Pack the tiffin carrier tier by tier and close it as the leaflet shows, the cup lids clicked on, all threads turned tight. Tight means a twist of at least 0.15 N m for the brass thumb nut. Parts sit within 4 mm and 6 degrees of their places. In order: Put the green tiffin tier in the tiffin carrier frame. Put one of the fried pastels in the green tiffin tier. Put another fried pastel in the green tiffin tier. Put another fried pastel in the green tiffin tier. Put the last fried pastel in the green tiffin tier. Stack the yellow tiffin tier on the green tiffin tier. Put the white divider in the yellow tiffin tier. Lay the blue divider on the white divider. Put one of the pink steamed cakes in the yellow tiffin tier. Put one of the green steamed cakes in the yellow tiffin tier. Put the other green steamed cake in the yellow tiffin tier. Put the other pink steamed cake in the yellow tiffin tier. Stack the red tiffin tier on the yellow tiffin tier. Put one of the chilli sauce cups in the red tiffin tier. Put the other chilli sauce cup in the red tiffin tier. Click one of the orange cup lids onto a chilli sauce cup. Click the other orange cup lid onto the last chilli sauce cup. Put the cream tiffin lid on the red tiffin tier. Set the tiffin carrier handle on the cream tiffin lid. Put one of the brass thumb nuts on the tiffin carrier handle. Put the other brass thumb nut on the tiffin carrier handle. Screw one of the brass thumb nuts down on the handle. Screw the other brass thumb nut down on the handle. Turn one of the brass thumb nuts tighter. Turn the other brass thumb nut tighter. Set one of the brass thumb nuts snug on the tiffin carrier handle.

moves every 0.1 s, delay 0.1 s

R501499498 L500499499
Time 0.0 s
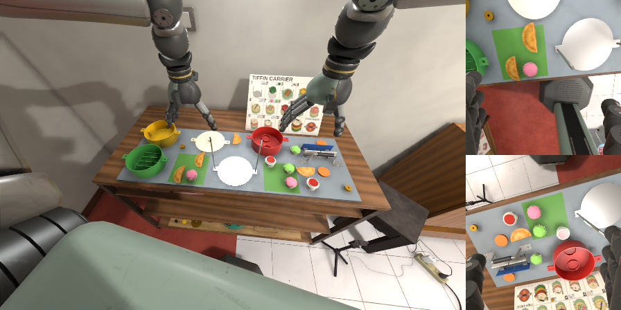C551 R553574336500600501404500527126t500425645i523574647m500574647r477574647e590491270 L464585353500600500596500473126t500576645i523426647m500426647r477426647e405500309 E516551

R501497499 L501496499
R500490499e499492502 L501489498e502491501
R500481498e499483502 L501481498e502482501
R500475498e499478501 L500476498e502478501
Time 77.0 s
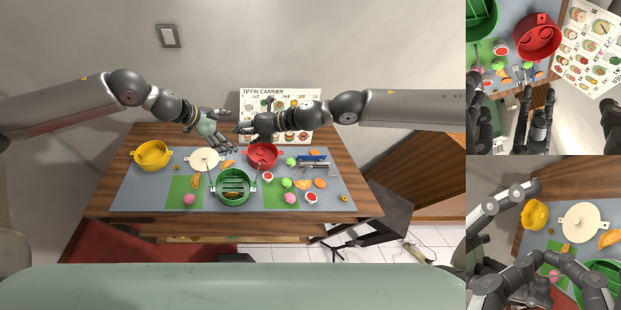C552 R503596351424554535564569532000t500492644i523591638m500507646r477591638e621533291 L493598352564569533497459591126t500575645i523426647m500427647r477430650e379549297 E500552

R511500497492505499500t500468502i500510493m500531502r500510493 L500496499499499501500t500491500i500510500m500509500r500506497
R518501496486508499500t500463500i500510492m500536500r500510492 L500490501496497502500t500490500i500510500m500510500r500506497
R526502495480511499500t500472499i500507494m500526499 L500481505492493503500t500490500i500510500m500511500r500507499
R533504495476514498500 L501469510487488506500t500492500i500511500m500511500r500508500
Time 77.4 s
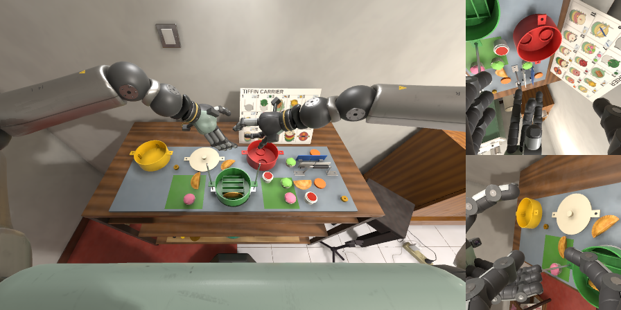C552 R509597350427560532567573515054t500464646i523600631m500536648r477600632e623533288 L493596353562572532495462593109t500565645i523438647m500438647r477438647e381548298 E500552

R537504495473517497500t500494499m500504499r500504497 L501463520482483509500t500493500i500511500m500511500r500509500
R537504495473518497500e504491491 L502466532479479512500t500494500i500511500m500511500r500511500e556451526
R535504495475517497500r500502498 L501474540479478512500t500494500i500511500m500511500r500510500e566445521
R531503496479516496500 L500485542482480511500t500493500i500511500m500511500r500510500e567450513
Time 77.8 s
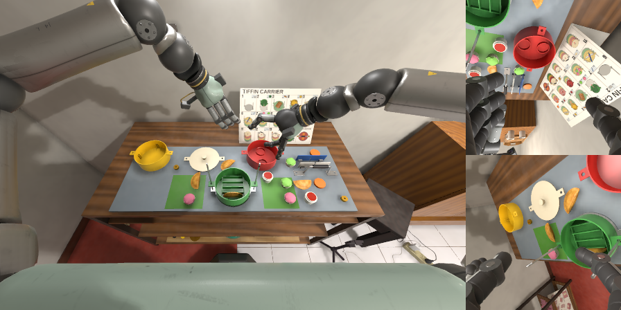C552 R525599349437574523567567469071t500455645i523602629m500544647r477602629e627530283 L493582364543587524473487595088t500557646i523451647m500451647r477449647e396532307 E500552

R527503495481515496500t500501500m500499500 L499494542486482510500t500492500i500511500m500512500r500511500e570461509
R528503495481516495500 L498496529488480512500t500491500i500511500m500512500r500511500e573467504
R532504495479519494500 L498497506487476514500t500490500i500511500m500511500r500511500e572472497
R535503494478521493500 L499503484487474516500t500490499i500505499m500505499r500510499e562480493
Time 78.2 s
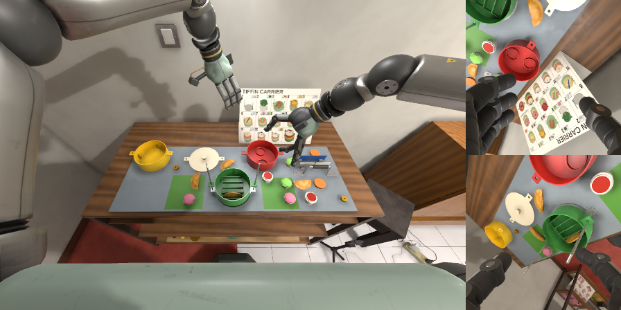C552 R538601346446583514558549435071t500455645i523602629m500543647r477603629e627528280 L493580378522597512447502585066t500549646i523464647m500465647r477461647e426513310 E500552

R536504493477523492500 L499515468489475516500t500490499i500505499m500504499r500505499e546491495
R533504495480521491500 L499534469492481512500t500491499i500503500m500502500r500504500e524508504
R527504496483518492500 L497552484496491506500t500490499
R519503498487514494500 L496562496t500498500m500501500r500502500
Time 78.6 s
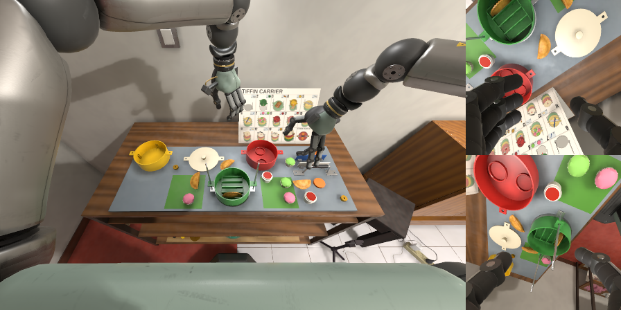C552 R553603345458591502536519409070t500455645i523602629m500543647r477603629e625525281 L492590368500600501423500563051t500538645i523469646m500470646r477468647e443509310 E500552

R511502499492509496500 L497563500t500497500i500503500m500502500r500503500
R507500498496505497500 L500563498i500500499m500499500r500501500
L500562497500500500500i500500499m500501500
R501499498500500500500 L500562496t500496500i500501500m500501500r500502500e504536510
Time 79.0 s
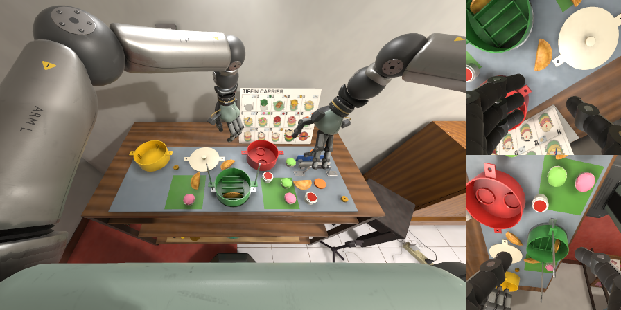C552 R559604343463593497524507403070t500455645i523602629m500543647r477603629e625524281 L492618367499600500422500563047t500535645i523471646m500471646r477471647e441523315 E500552

R499499499 L499562497t500497500i500499501m500499500r500499500
R498499499 L499557499i500500501m500501500r500501500
L498552499i500499500m500499500r500499500
L498539499
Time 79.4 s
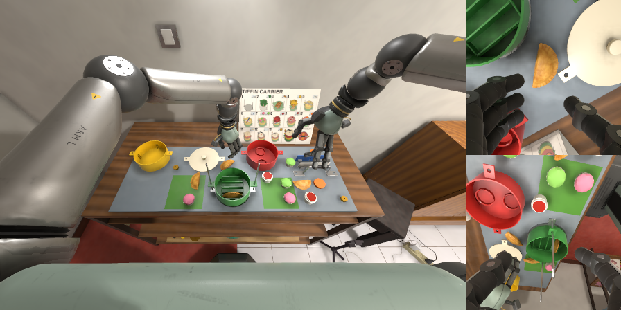C552 R559604344462593497525507403070t500455645i523602629m500543647r477603629e625524281 L492645367499600499422500563044t500532645i523470647m500471646r477471647e443539319 E500552

L499525499
L500512498
L499504498
hold
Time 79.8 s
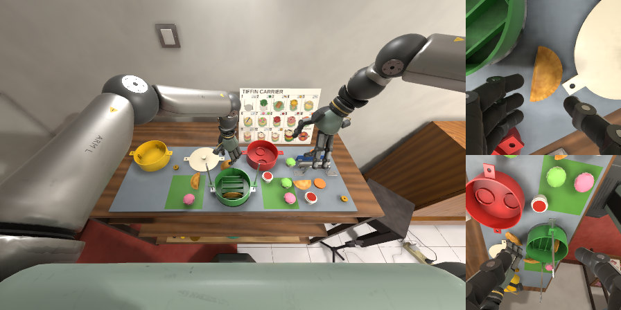C552 R559604344462593497525507403070t500455645i523602629m500543647r477603629e625524281 L492655367499600499422500563044t500532645i523470646m500470646r477470647e445548320 E500552

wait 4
R498499499 L499499498
hold
hold
hold
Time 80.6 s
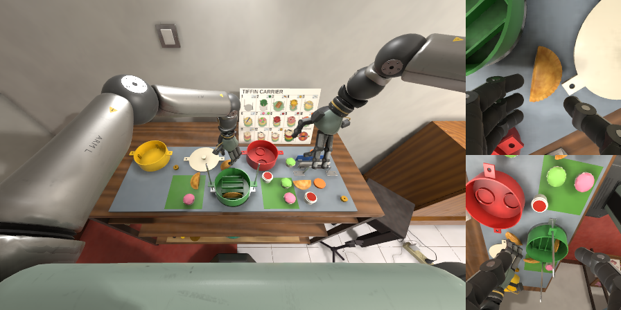C552 R559604344462593497525507403070t500455645i523602629m500543647r477603629e625524281 L492655367499600500422500563044t500532645i523470646m500470646r477470647e445548320 E500552

L499500499500501500500
R499499498 L499502499498502501500
L499503499497503502500
L499504499498504503500
L499505499498504502500
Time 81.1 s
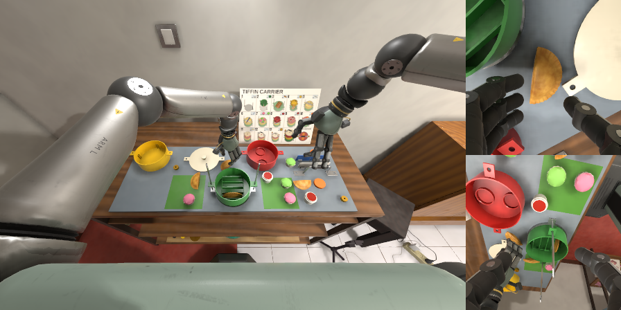C552 R559604344462593497525507403070t500455645i523602629m500543647r477603629e625524281 L492656367498600497424500565044t500532645i523470646m500470646r477470647e448549320 E500552

L498505499497504502500
L498505499497504502500
L499505498498503502500e516514498
L499504498499502502500
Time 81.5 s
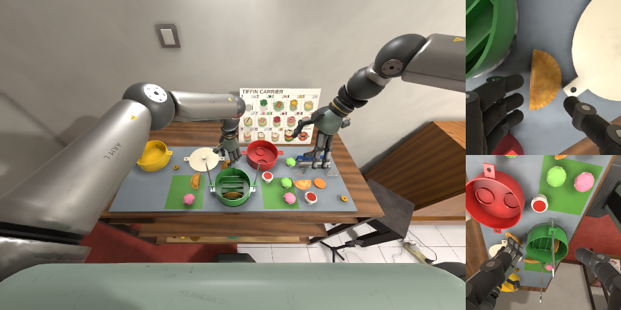C552 R559604344462593497525507403070t500455645i523602629m500543647r477603629e625524281 L492658367494600493428501569044t500532645i523470646m500470646r477470647e454551319 E500552

L499505498
L499505499
L498505498
L498504498
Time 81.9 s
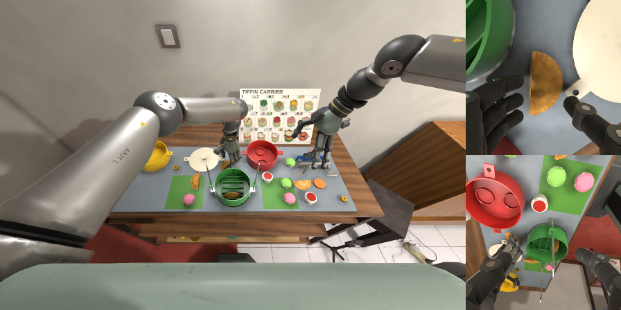C552 R559605344462593497525507403070t500455645i523602629m500543647r477603629e625524281 L492661367492599492429500571044t500532645i523470646m500470646r477470647e456555319 E500552

L499505498
L499505499
L499505499
L499504498500501500500
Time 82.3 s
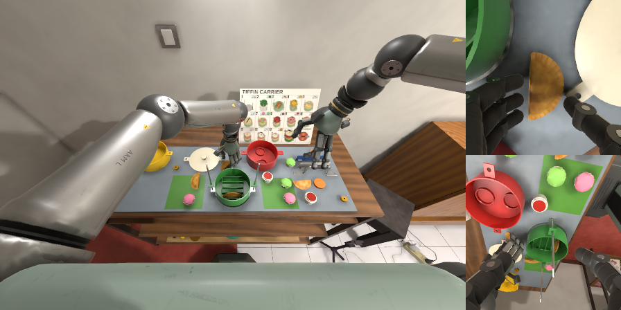C552 R559605344462593497525507403070t500455645i523602629m500543647r477603629e625524281 L492664367492599492429500571044t500532645i523470646m500470646r477470647e457557318 E500552

L499504498e505512498
L499504498500500500500
L498503498
hold
